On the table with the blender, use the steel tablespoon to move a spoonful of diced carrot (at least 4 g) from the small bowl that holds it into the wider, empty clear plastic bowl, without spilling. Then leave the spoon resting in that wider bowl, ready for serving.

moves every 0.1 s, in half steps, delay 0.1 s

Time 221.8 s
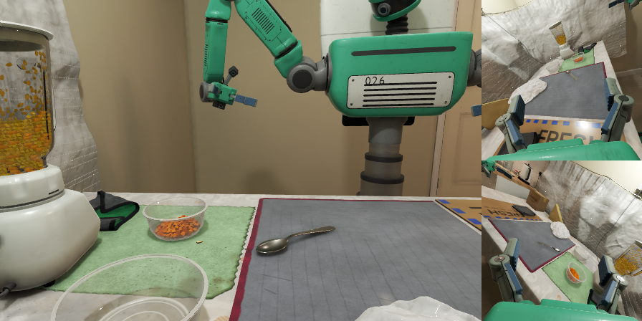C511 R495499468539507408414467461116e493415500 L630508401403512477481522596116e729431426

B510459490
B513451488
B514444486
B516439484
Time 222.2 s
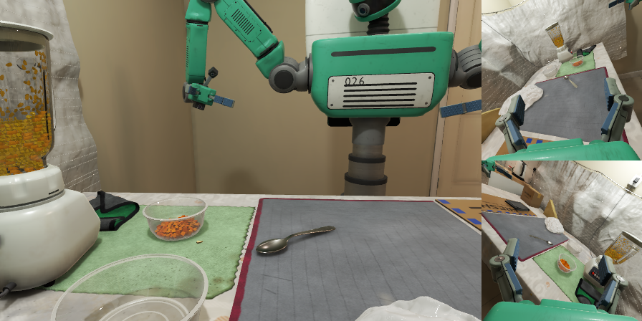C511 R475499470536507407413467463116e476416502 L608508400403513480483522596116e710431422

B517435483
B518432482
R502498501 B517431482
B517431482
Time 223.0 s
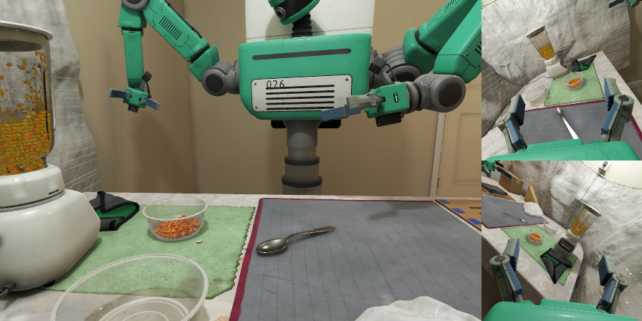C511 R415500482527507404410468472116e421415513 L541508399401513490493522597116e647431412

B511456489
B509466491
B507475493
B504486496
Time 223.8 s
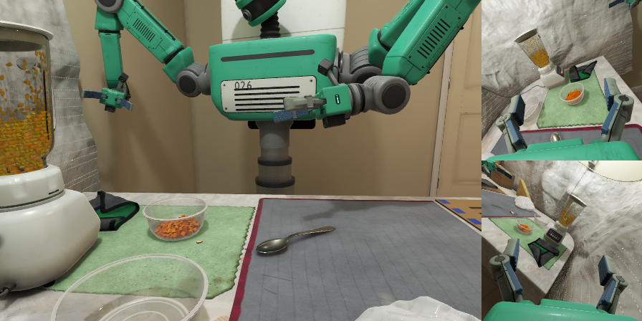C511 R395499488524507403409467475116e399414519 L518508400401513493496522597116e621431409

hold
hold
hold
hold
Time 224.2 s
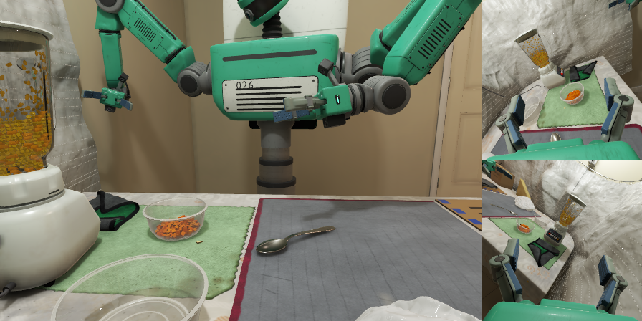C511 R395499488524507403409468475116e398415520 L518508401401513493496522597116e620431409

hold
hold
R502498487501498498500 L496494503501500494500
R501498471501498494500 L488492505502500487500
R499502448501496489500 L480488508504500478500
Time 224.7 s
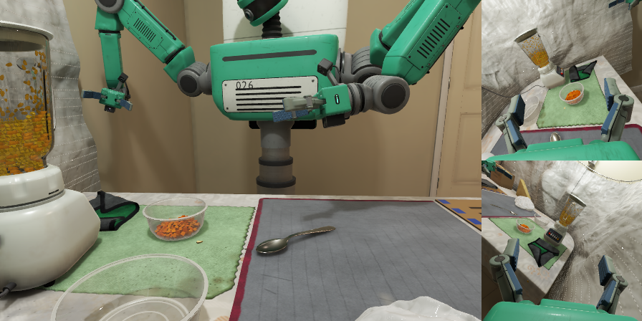C511 R395500487524507403409468475116e398415519 L517508401401515493497522598116e619430410

R501504431503494486496 L478488509506500470496
R505508422504492484500 L479490507506500465500
R513508419502492483486e496512462 L482496504505498462486
R521512417503492481500e494514459 L490502502506498461500
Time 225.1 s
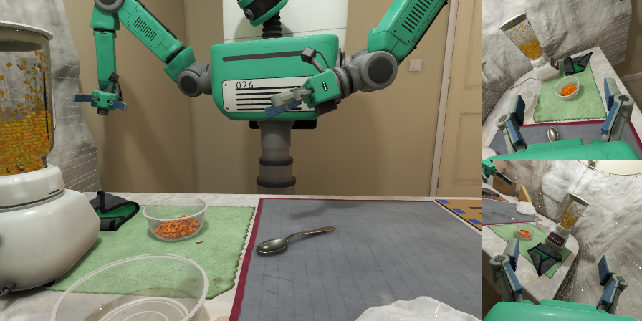C511 R394501474529506405407477470116e398416515 L513506402406533494501519598116e612419417

R528514413504492482477e495516457 L496506498504496460476
R537516411506490483500e495518457 L504512493504496462500
R545520410506490483489e496520453 L509518491503496463490
R552524410508490484500e499524448 L516526486502494465500
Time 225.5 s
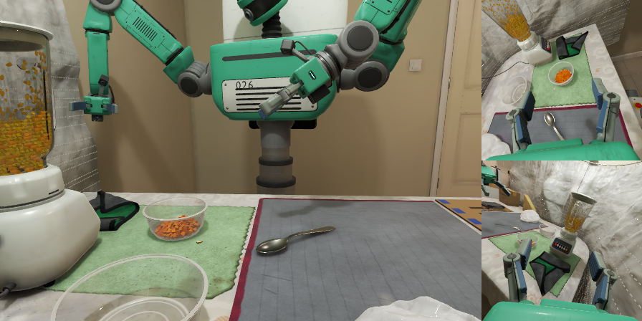C511 R399505456536504407407490463092e397419506 L511508402419558494503514599092e607411424

R556526410510490485489e502524443 L521530481500492469489
R561528414511492487500e505524440 L525536481500490473500
R563532418512492490489e510524436 L529538483500488478489
R569536420513494493500e518524433 L535546479500488482500
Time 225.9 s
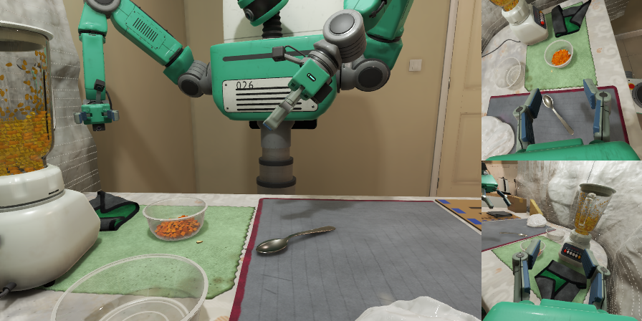C511 R410510437543505410410503457070e397424495 L514514398434575491501513599071e598408428

R570536423515494496489e525522432 L536548478500488487489e536542446
R563532435514496498500e528516440 L532544480499488493500e607588406
R556526445513498500500e529512447 L529536481498486499500e624606408
R552526450513498500489e530512453 L532536485499486502488e594598433
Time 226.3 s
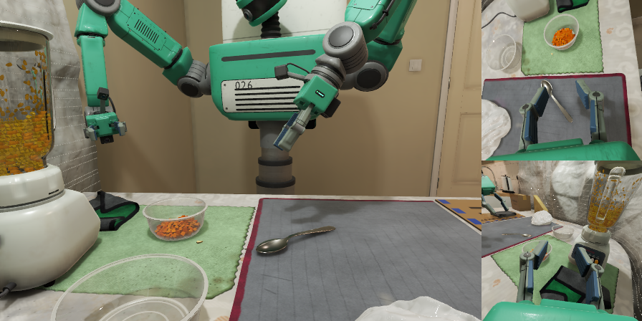C511 R423518421548511413412511453048e401428483 L520523393443581485494514599049e605416419

R554532446516500504500e540510446 L531542482497484505500e584606443
R560542438521500506495e555510438 L533552478497480510495
R567550433525502508500e569508434 L535560475498476517500
R567550433528504512500 L537560476500474522500
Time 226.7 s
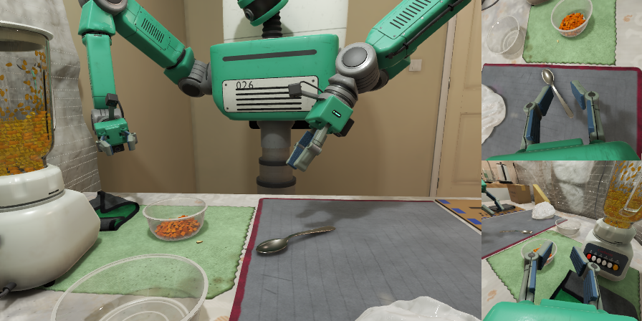C511 R434526409548522415412515454033e410430472 L526533389443579478482514597032e625439406

R561550441529508514500 L533556478500474527500
R551546447529508514500 L527552482501474530500
R541546453527510513500 L521550486501476530500
R531542460525510512500 L514544489502478528500
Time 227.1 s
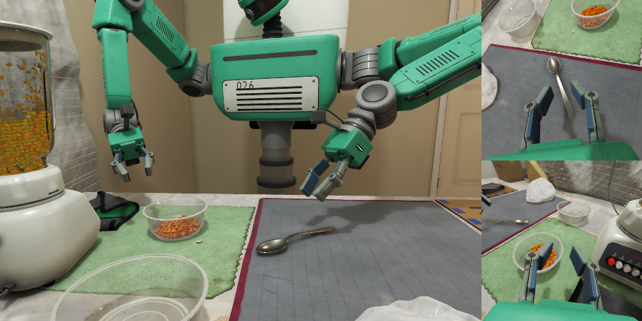C511 R446537396542542420409516461033e425431460 L533545384435569467462509592032e643468404

R521532472519508512500 L510530494502484523500
R511518483512504508500 L504516497501488516500
R503508495507502504500 L499506502
hold
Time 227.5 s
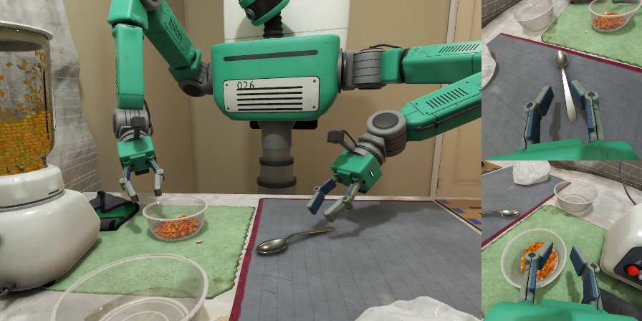C511 R452544389535556424407514467033e436432455 L536553382430558459450500587032e650486407

hold
hold
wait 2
L499494502
R496496503 L498494504
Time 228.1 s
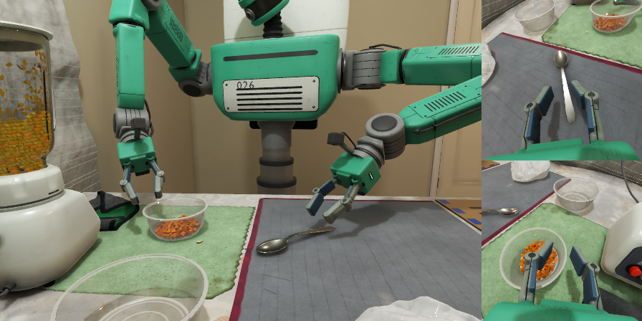C511 R452544389534557425406514468033e436432455 L535553382429558459450500586032e650487408

hold
L498496504
hold
hold
R497508496 L490508502499500502500
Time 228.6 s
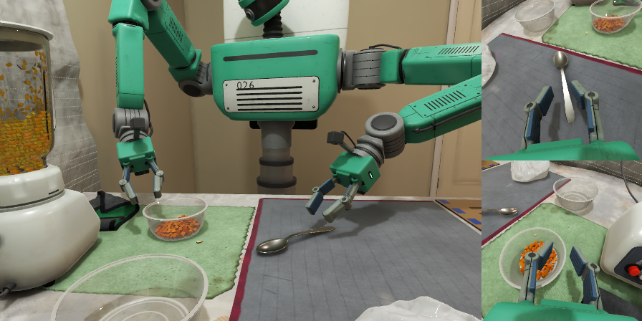C511 R451544389534557425406514468033e436432455 L535553382429558459450500586032e650486408

R496520491e505526480 L484518501
R496528489498500499500e504532478 L484526501500498500500
R498526495e501530480 L488524501
R498524499e499528484 L495524502
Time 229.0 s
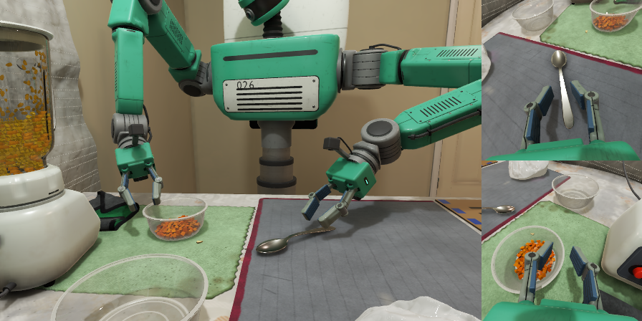C511 R451548387534557425406514468033e437436453 L533556382429557458449500586032e648489406

R499520502e497522487 L497518501
L499510502
R499500502
L500498504
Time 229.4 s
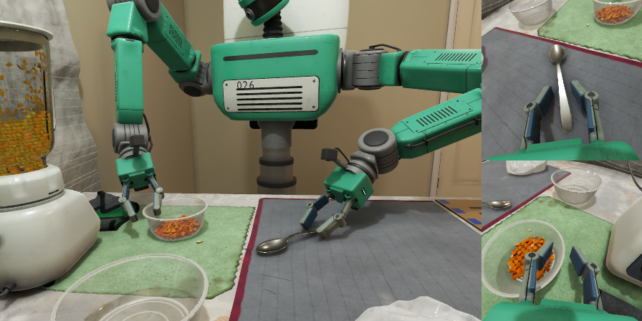C511 R451553387534556425406514468033e436440450 L532561381429557458449500586032e647493405

R498498504500502500468 L500498504500500500490
L499498502500500500490
L499496502500500500490
hold
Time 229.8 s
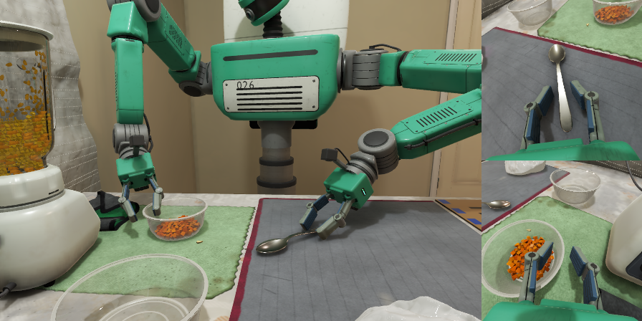C511 R451553387534556425406514469033e436440450 L532561382429557458449500586032e647493406

L499496502500500500490
L499498502500500500490
L499498502500500500490
L499496502498500499493
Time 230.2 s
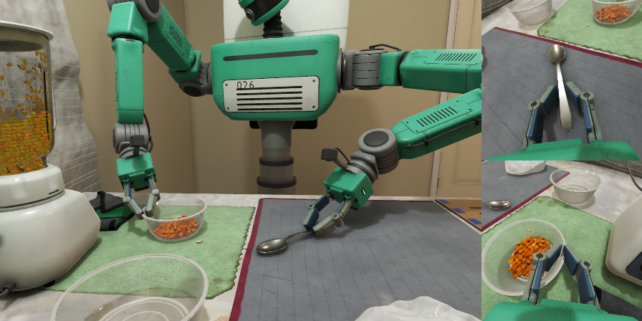C511 R451553387534557425406514469004e436440450 L532561382429557458449500586014e647493405

L499496502498500499493
L499496502500500500493
hold
hold
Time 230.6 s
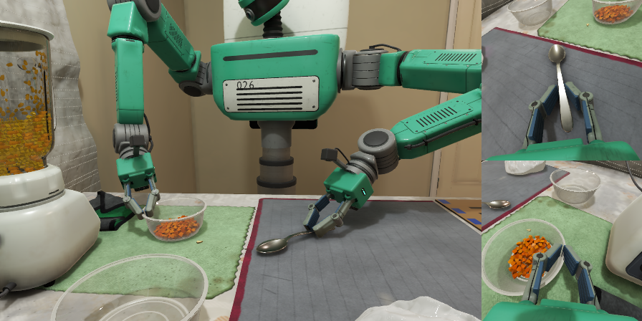C511 R451553387534557425406514469003e436440450 L532561382429557458449500586013e647493405

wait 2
L498482504500498500500
L496464504500496500500
R499496502 L490442506507488499500
L484432510518482495500
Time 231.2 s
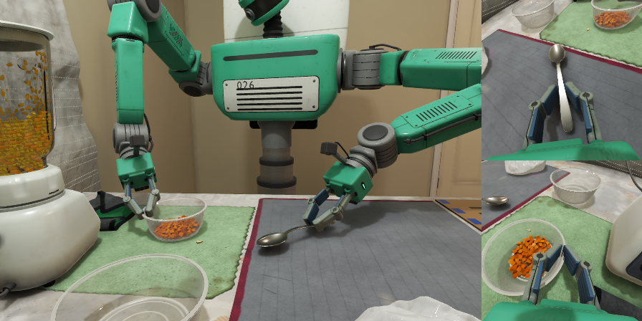C511 R451553387534557425406514469003e436440450 L532557382430557457447499585013e647491405

L479434512526478493500
L478444513530480493500
L477454515532482494500
L474460516532482494500
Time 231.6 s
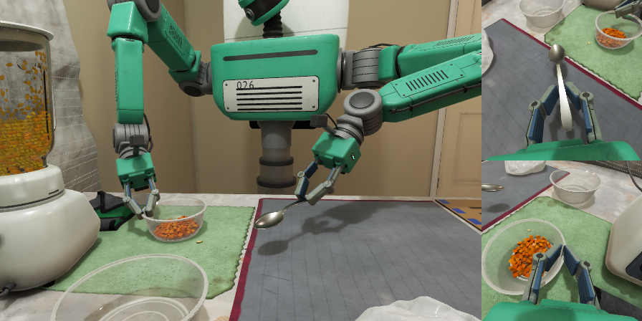C511 R451553387534556425406514469004e436440450 L528545384439568459435486575013e641480401

L467460522531482495500
L459456524531482495500
L449454530531480495500
L441454533531480495500
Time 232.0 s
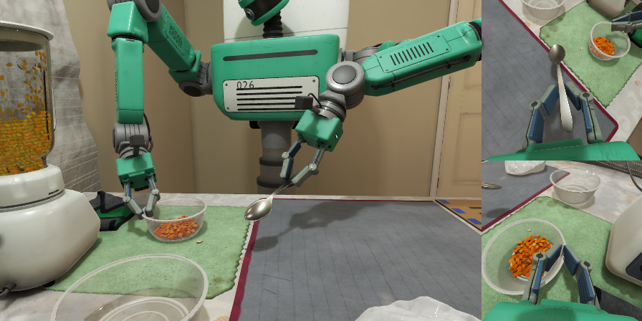C511 R451553387534557425406514469004e436440450 L521537388446578469425473561013e632469398

L434458539530480497500e425472480
L429460540530480499500e421478483
L425466543530480499500e419488484
L420470545531482500500e412492488
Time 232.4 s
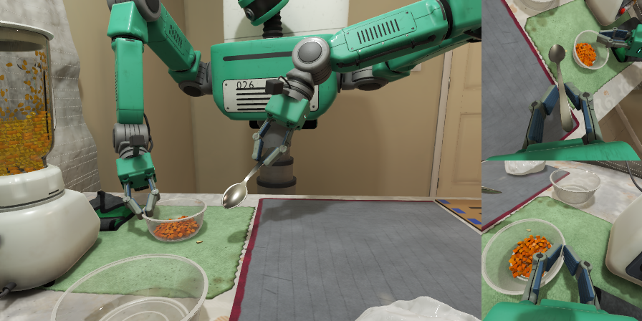C511 R451553387534556425406514469004e436440450 L508529395452585479417464542013e616462394

L414478547531482500500
L411482549530480502500
L410488551530480504500
L413492548530482504500
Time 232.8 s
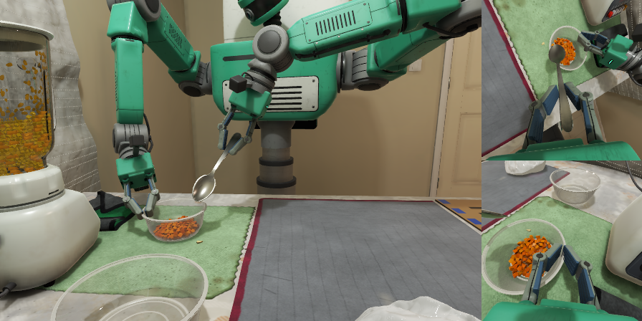C511 R451553387534556425406514469004e437440450 L490525405454589492412457521013e598460392

L435498537523488503500
L459500524514492503500
L483500512
hold
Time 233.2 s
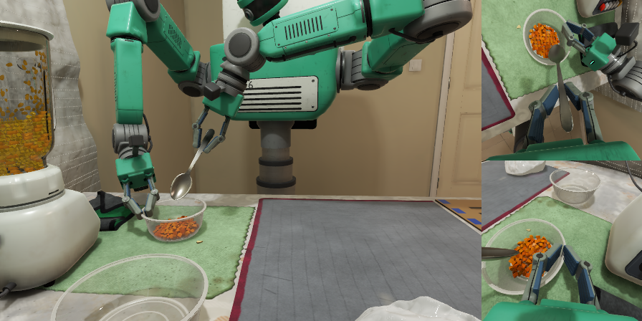C511 R450553387534556425406514469004e436440450 L477525411454589501412454507013e584462392

L502496501
hold
hold
hold
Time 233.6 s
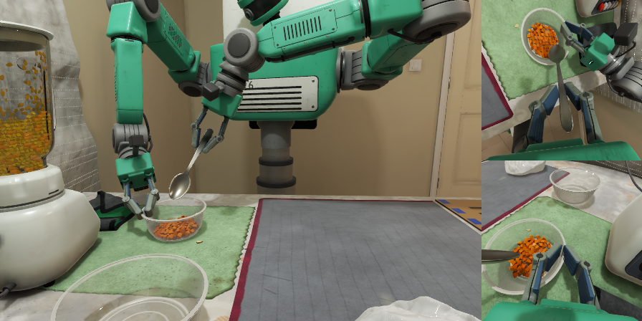C511 R450553387534556425406514469004e436440450 L477525411453588501412453507013e584462392

L504498502
hold
L504496502
L504496502
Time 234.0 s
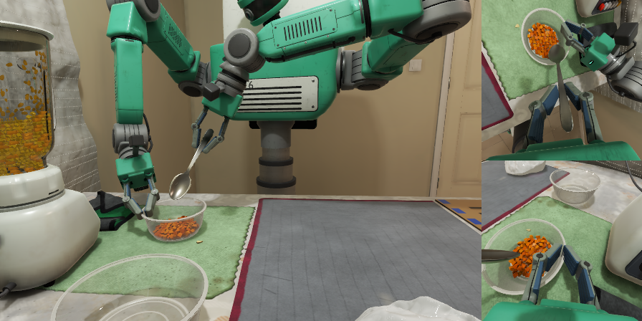C511 R451553387534556425406514469004e436440450 L477525411453588501412453507013e584462392

hold
hold
hold
hold
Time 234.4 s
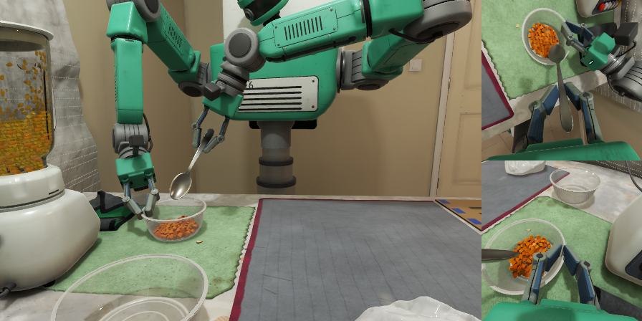C511 R451553387534556425406514469004e436440450 L478525411453588501412453507013e584462392

hold
hold
hold
hold
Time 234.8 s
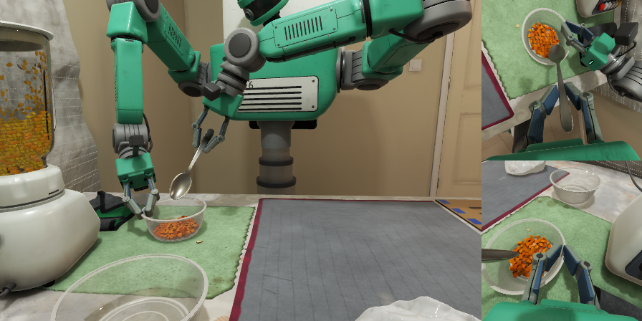C511 R451553387534556425406514469004e436440450 L478525411453588501412453507013e584462392

hold
hold
hold
hold
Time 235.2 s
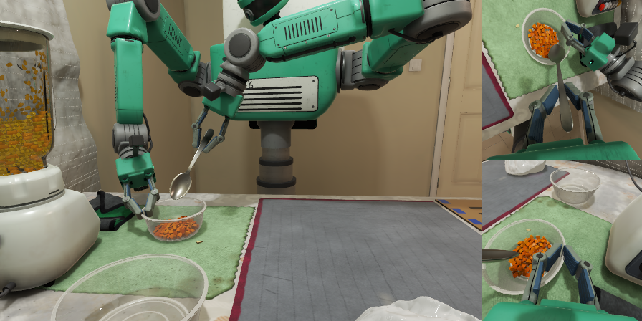C511 R451553387534556425406514469004e436440450 L478525411453588501412453507013e584462392

hold
hold
hold
hold
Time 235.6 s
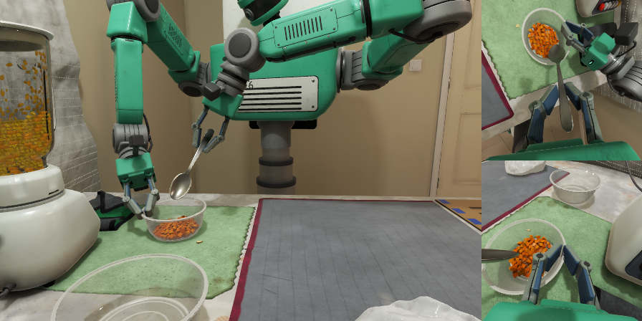C511 R451553387534556425406514469004e436440450 L478525411453588501412453507013e584462392

hold
L496514498504498500500
L491530496508494497500
L486542493511494496500
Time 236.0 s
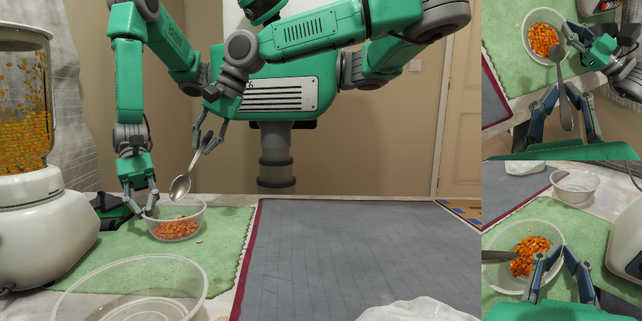C511 R451552387534556425406514469004e436440450 L477527411454589502412454506013e584463392

L486540493508494497500
L492532494504496500500
L497524496502498501500
L501518494499500502500
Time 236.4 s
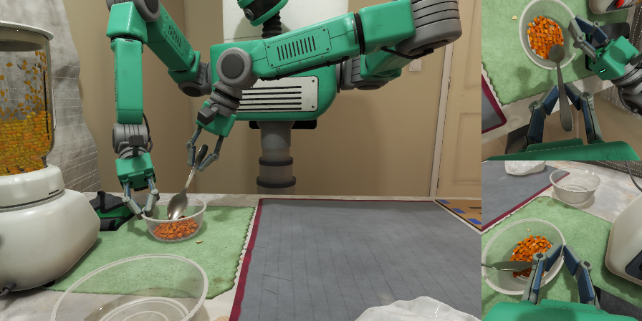C511 R450553387534556425406514469004e436440450 L474535409455589506411455500013e580469391

L505518494496500504500
L511516492489498508500
L513512493487498509500
L513512491486500511500
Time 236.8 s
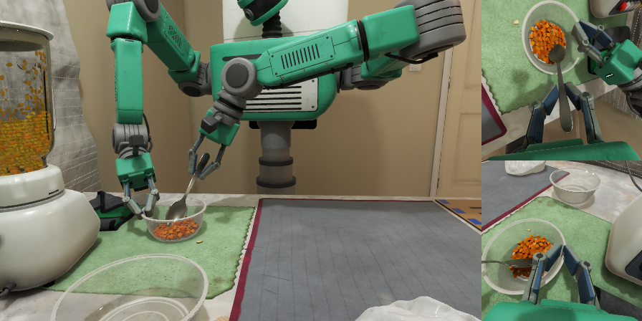C511 R451553387534556425406514468004e436440450 L475539408451587501413451502013e582471391

L513512491486500511500
L515514492483500512500
L515514492483500512500
L514514489483500512500
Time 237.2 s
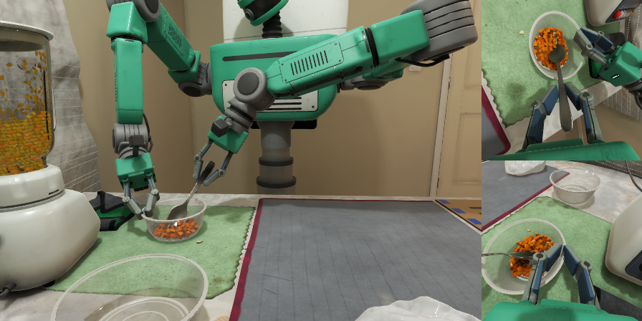C511 R451553387534556425406514469004e436440450 L478542406444583492417445508013e586472390

L512514490484500510500
L512512490483502507500
L511508487481506502500
L509508491477510493500
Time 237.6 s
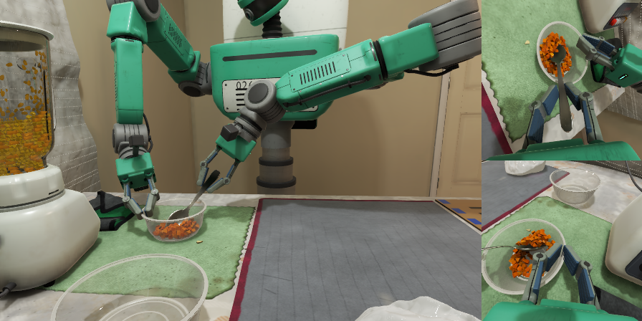C511 R451553387534556425406514469004e436440450 L480545403439578483421441516013e590476390

L508508493473514487500
L507506499471514481500
L504502500472514479500
L503500504473514478500
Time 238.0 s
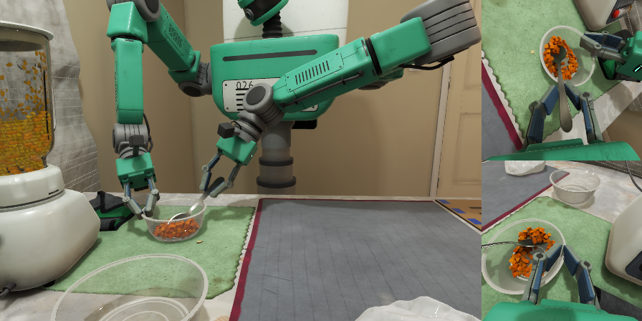C511 R451553387534556425406514469004e436440450 L482547402445579475418454533013e587473390

L501498503473516478500
L501500503471514477500
L502500505470514479500
L502500505470512479500
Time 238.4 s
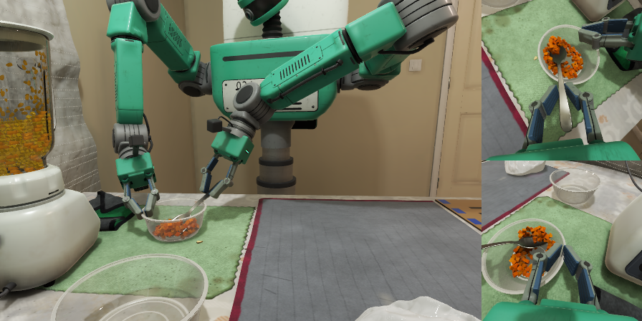C511 R451553387534556425406514469004e436440450 L482548402454581464417475549013e577466393

L502500505470512479500
L502498505470512479500
L501498507470512480500
L502498510470508483500
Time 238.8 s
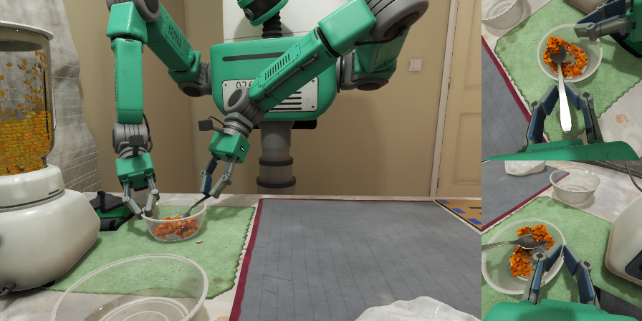C511 R450553387534556425406514469004e436440450 L482548403462579451420499560013e567460397

L503500513470506488500
L500498513474506494500
L499498515478504500500
L502498514481500506500
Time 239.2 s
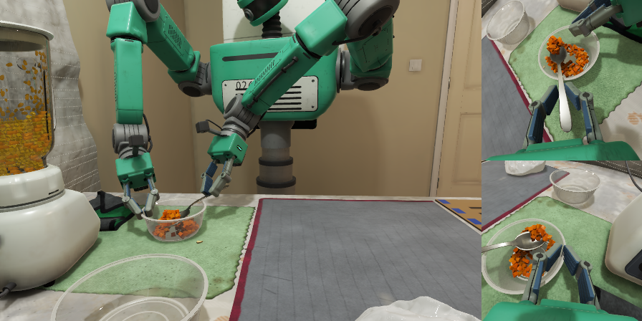C511 R450553387534556425406514469004e436440450 L481549405465571438423517562013e557458401

L502498514485500513500
L503496513488500516500
L504494511490500520500
L506492510492500521500
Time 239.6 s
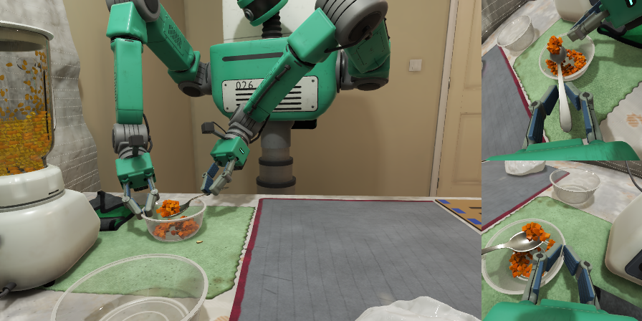C511 R450553387534556425406514469004e436440450 L481549408460561431422516560013e552460403

L506492505493500519500
L505494503494500513500
L504496502
hold
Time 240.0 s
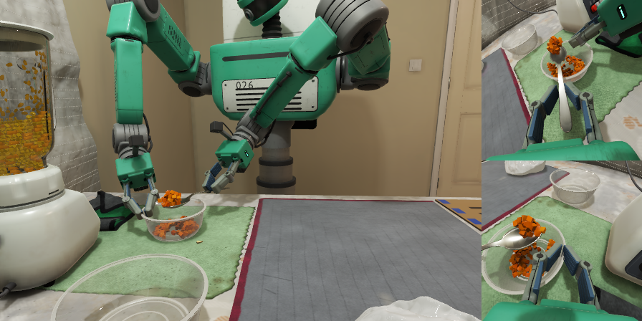C511 R450553387534556425406514469004e436440450 L482548408453553429421510560013e552463402

hold
hold
hold
hold
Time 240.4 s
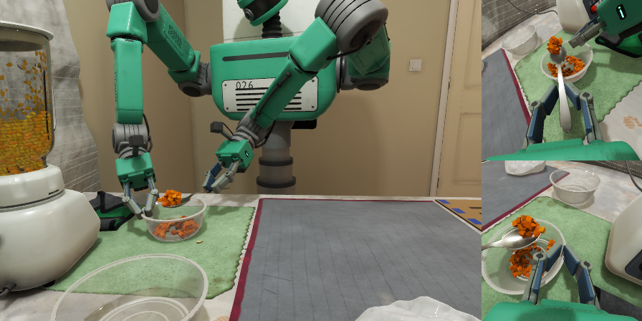C511 R450553387534556425406514469003e436440450 L482548409453553429421510560013e552464402

R502498501500500500518 L502492496496498500500
L504488493490498502500
L503486490487498503500
R503494504 L503488490487498503500
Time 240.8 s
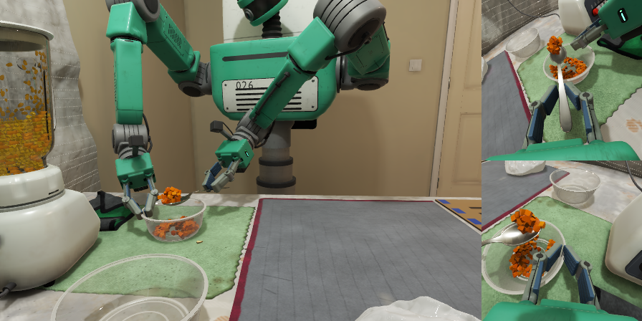C511 R450553387534556425406514469004e436440450 L482547408454549426420512559013e552463403

R501478507 L503490486490496502500
R497460514499500502500 L502490479493496501500
R491450527 L498492468495494502500
R485450539500498504500 L497494456497490501500
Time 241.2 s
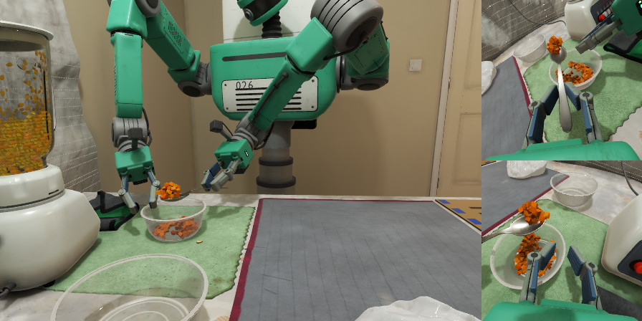C511 R450548389534556424406514469024e436436452 L482545404455544422418515556013e551463403

R471454557499498506500 L495496442500488500500
R463458571497500510500 L494494432500486500500
R456462579497500510500 L494494428500486500500e513500493
R456464579497500510500 L493494429499486502500e506502496
